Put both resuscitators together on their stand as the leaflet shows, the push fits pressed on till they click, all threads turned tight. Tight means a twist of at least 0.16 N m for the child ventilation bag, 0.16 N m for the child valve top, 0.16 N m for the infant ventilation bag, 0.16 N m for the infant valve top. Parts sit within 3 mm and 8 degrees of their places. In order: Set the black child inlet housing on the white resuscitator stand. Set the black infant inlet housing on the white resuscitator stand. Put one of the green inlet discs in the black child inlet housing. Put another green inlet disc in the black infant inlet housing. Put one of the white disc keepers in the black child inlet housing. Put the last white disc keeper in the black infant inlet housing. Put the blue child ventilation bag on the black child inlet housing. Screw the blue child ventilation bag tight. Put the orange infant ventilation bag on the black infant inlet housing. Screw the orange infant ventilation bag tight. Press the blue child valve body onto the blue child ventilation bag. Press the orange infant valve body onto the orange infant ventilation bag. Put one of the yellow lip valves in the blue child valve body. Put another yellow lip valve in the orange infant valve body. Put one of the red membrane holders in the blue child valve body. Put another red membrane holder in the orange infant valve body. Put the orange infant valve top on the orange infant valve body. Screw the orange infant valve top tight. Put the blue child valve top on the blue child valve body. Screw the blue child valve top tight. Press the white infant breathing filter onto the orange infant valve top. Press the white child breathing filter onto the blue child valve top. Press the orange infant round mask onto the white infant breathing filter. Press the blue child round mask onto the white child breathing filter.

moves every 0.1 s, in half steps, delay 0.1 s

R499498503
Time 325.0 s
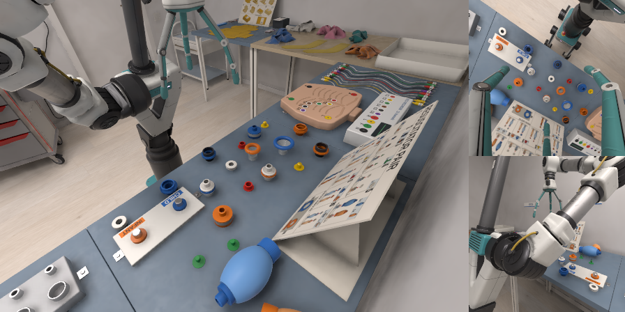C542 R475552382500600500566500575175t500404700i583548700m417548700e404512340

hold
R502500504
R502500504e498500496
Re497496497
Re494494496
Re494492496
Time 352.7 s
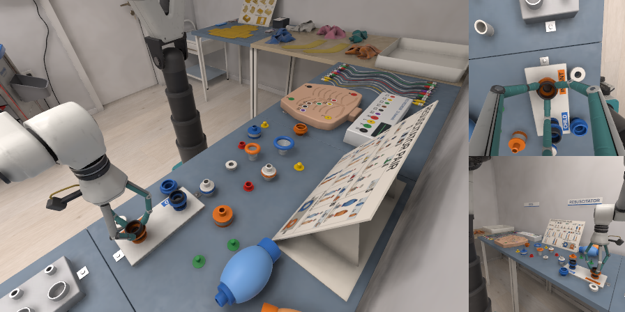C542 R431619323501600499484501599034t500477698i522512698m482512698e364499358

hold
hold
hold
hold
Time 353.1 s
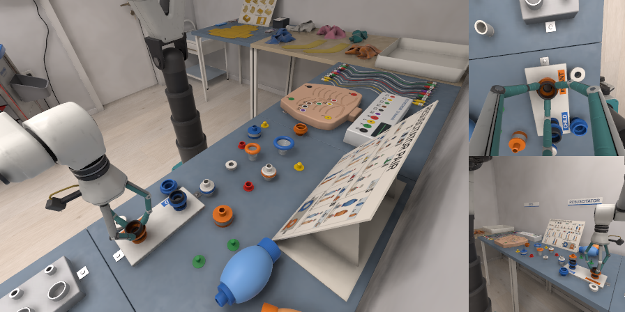C542 R431619323501600500484500599034t500477698i522512698m481512699e363499358

R500498504
R500496504
R500492504
hold
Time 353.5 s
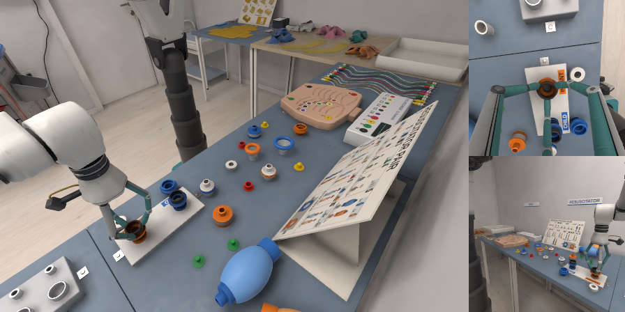C542 R431619323501600500484500599034t500477699i522512698m481512699e363499358

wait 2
R502494504500500500500t500508498i490494497m510494497
Rt500501500i500500501m501500500
Rt500499500i501500500m499500500
R502492504t500498500i501501500m499501500
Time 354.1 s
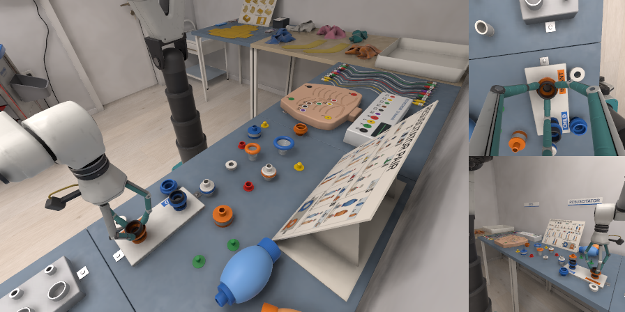C542 R431618323501600500484500599037t500476699i523513699m480513699e363499358

R503480503i501501499m498501499
R510468502i500501500m501498500
R531464501500502500500t500499500m503497500
R558472497501506502500i501501501m502498501
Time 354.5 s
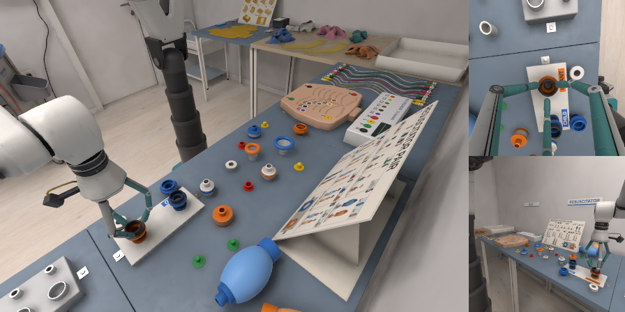C542 R432615323501600500484500599039t500474699i524514699m479512699e362498358

R588484495501516502500m503498500
R610494491500526500500t500504500i495497499m503498499
R619502491500538500500t500501500i497499499m501499500e609502465
R619506491500544500500t500504501i495497500m500500501e614504470
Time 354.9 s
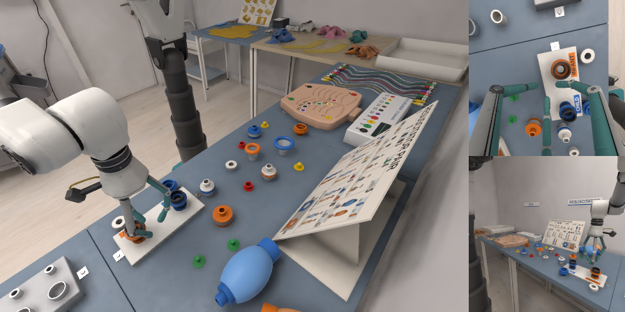C542 R447613322500600500494500600034t500475699i523513699m483510699e372498354

R619508491498548501500t500504501i497498501m500500501e614510476
R619508491497548499500
R622512492497544499500t500502499i498499499m503499499
R624514491499536498500t500501500i498499500m501500500
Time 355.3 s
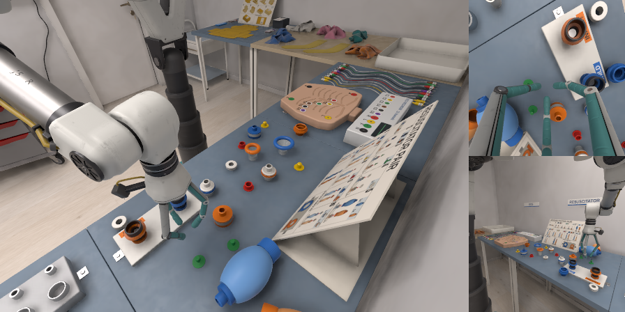C542 R467615320500600500522500598028t500480700i519511700m483510700e392499350

R619520491500524500500t500501500i498499500m499500500
R607524493m499500500
R580528496m499500500
R550530499499502498500
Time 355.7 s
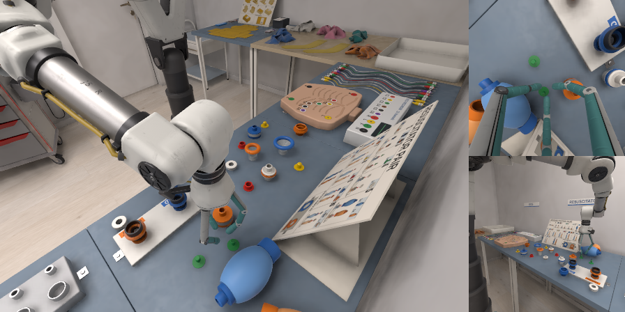C542 R487619318499600501535500594026t500481700i517510700m483509699e412504350

R522522501
R508512503
hold
hold
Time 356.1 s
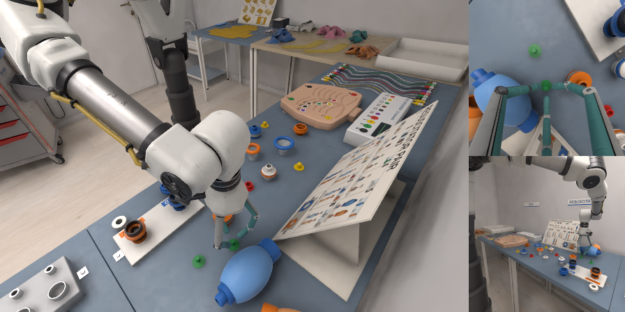C542 R492623318500600500536500593026t500481700i517510700m483509699e419508351

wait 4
R499496503
hold
hold
R499506503t500502499i498499499m502499499
R501518502t500506498i492496498m507496498
R501522502t500505500i496498500m504498500
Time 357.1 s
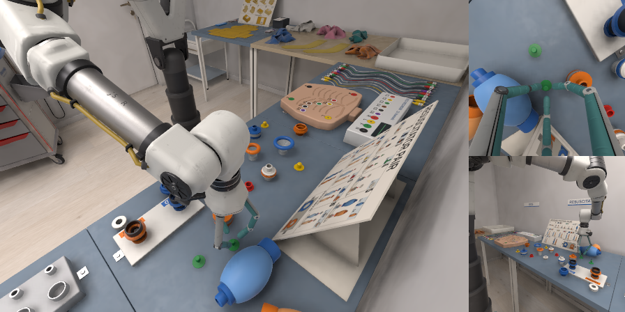C542 R492623317500600500536500593025t500481699i517510699m484509699e419508351

R501518502i497498501
R501510502t500502501i498499501m502499501
Rt500504500i496498500
Rt500505500i496497500m504498500
